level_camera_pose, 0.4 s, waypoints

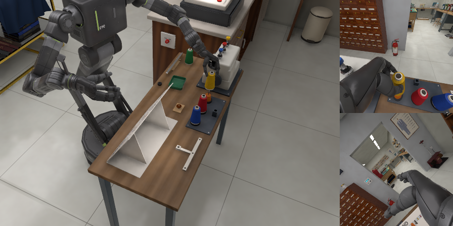R -198 754 904, 92 7 38, 38 -6 -92, 96, tips 15 -12 123, 21 106 124, 4 106 125, -13 107 122, -28 104 102. L 262 1036 1329, 3 81 -58, -100 0 -6, 22, tips 15 -21 124, 15 -70 125, 7 -45 62, -10 -43 56, -22 -42 51. Base. Camera 1240, 2 71 70, 100 -3 0
R450688476592507538538494408096t500500500i500500500m500500500r500500500l500500500 L566759582503581442400500494022t500500500i500500500m500500500r500500500l500500500 B500500500

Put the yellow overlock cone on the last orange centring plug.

L566769582503581442400500494006t501480495i503519495l501500500
